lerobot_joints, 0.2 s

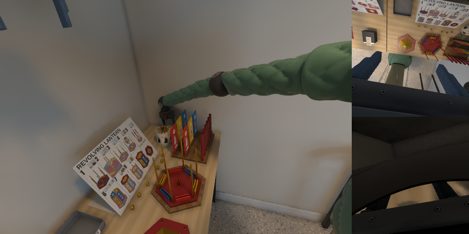R joints 69 44 -100 29 95 -62 73, 892 -806 48, 1 -17 -99, -100 -6 0, 74. L joints 120 20 -93 89 -62 97 -110, 737 -65 747, 0 0 -100, 0 -100 0, 110. Torso joints 869. Base. Camera 350 162 710, 39 -79 -48, -92 -39 -9
{"right_j1.pos": 69.0, "right_j2.pos": 44.3, "right_j3.pos": -99.5, "right_j4.pos": 28.5, "right_j5.pos": 94.5, "right_j6.pos": -61.5, "right_j7.pos": 73.4, "right_grip.pos": 67, "left_j1.pos": 120.4, "left_j2.pos": 20.1, "left_j3.pos": -93.4, "left_j4.pos": 89.1, "left_j5.pos": -61.9, "left_j6.pos": 97.2, "left_j7.pos": -110.0, "left_grip.pos": 100, "t1.pos": 869.4, "forward.pos": 0.0, "left.pos": 0.0, "turn_left.pos": 0.0}

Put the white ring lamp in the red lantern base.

{"right_j1.pos": 68.1, "right_j2.pos": 42.9, "right_j3.pos": -98.9, "right_j4.pos": 26.1, "right_j5.pos": 94.9, "right_j6.pos": -61.3, "right_j7.pos": 72.3, "right_grip.pos": 67, "left_j1.pos": 120.4, "left_j2.pos": 20.1, "left_j3.pos": -93.4, "left_j4.pos": 89.0, "left_j5.pos": -61.9, "left_j6.pos": 97.2, "left_j7.pos": -110.0, "left_grip.pos": 100, "t1.pos": 869.4, "forward.pos": -0.1, "left.pos": 0.0, "turn_left.pos": 0.0}
